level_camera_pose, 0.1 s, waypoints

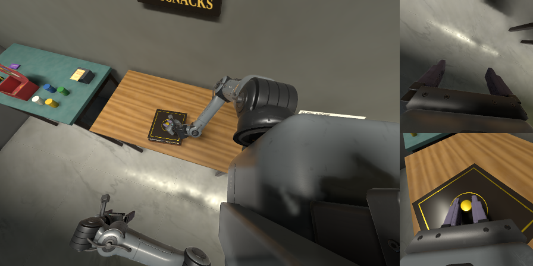R -231 856 403, -63 58 52, 64 0 77, 27. L -365 713 -128, -6 100 7, 100 6 -6, 94. Base. Head -83 69. Camera 1762, 0 93 36, 100 0 0
R442714351437558552564500577027 L409678218494600507600506494094 B500500500 E500500

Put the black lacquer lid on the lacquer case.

R441714349436557552563500578001 E503500
